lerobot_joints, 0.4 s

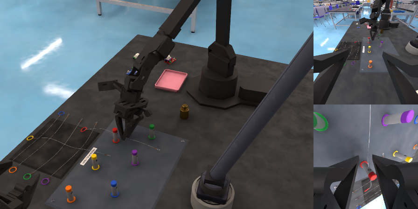R joints 54 7 125 18 24 47, 274 -128 30, 14 41 -90, 10 90 42, 26. L joints 17 4 120 79 70 56, 357 183 180, -9 -93 -35, -99 12 -6, 66. Camera -17 511 677, 23 -76 -61, -96 -30 0
{"right_j1.pos": 54.4, "right_j2.pos": 7.0, "right_j3.pos": 125.4, "right_j4.pos": 17.6, "right_j5.pos": 23.8, "right_j6.pos": 47.1, "right_grip.pos": 39, "left_j1.pos": 17.0, "left_j2.pos": 4.5, "left_j3.pos": 119.9, "left_j4.pos": 79.0, "left_j5.pos": 69.6, "left_j6.pos": 55.8, "left_grip.pos": 100}

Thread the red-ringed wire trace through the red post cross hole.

{"right_j1.pos": 54.2, "right_j2.pos": 7.8, "right_j3.pos": 125.2, "right_j4.pos": 15.2, "right_j5.pos": 22.1, "right_j6.pos": 48.7, "right_grip.pos": 39, "left_j1.pos": 17.0, "left_j2.pos": 4.5, "left_j3.pos": 119.9, "left_j4.pos": 79.0, "left_j5.pos": 69.6, "left_j6.pos": 55.8, "left_grip.pos": 100}
